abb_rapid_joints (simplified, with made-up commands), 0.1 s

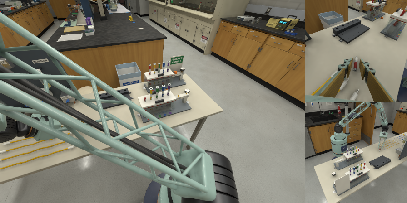R joints -48 46 107 -48 58 -30, 636 349 51, 29 -61 -74, -90 -43 0, 29. Torso joints 11. Base. Camera 50 170 682, 61 -35 -71, -50 -87 0
MoveAbsJ [-47.6,46.0,106.8,-47.9,57.5,-30.2], v10, fine, tool0;
g_MoveTo 29.3;
Set_torso [10.7];
Set_base [0.0,0.0,0.0];

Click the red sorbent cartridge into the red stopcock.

MoveAbsJ [-47.2,46.7,107.2,-48.7,56.7,-29.4], v80, fine, tool0;
Set_base [0.0,0.1,0.0];
